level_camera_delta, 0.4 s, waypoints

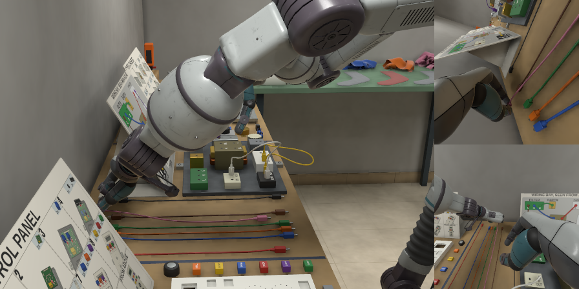R 30 371 1171, -7 85 -53, -99 0 13, 11, tips 22 36 153, 23 81 155, 9 54 93. L -278 535 1062, -65 76 -3, 6 1 -100, 0, tips 21 -46 153, 24 -72 156, 9 -55 79. Base. Camera 582, 0 34 94, 100 0 0

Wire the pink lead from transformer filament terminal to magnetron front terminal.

R505511497500500500501t500500500i500500500m500500500 L511446498502482480500t501490497i502513496m500499499 B500500500
